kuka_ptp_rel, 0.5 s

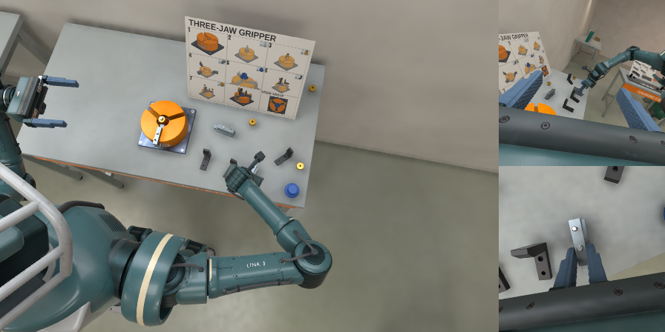R joints 64 73 -96 122 -132 63 75, 384 -322 39, 29 -7 -96, -23 -97 0, 16. L joints 19 25 14 121 -72 85 -30, 393 160 362, 18 -98 -7, -98 -18 11, 110. Torso joints 491. Base. Camera 150 -385 1079, 25 7 -97, 23 -97 -1

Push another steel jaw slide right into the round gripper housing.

R: PTP_REL {A1 6.87, A2 1.06, A3 6.27, A4 6.11, A5 9.44, A6 9.58, A7 -5.03}
R: GRIP(0.5)
L: PTP_REL {A1 0.00, A2 -0.01, A3 0.01, A4 -0.12, A5 0.02, A6 0.03, A7 -0.08}
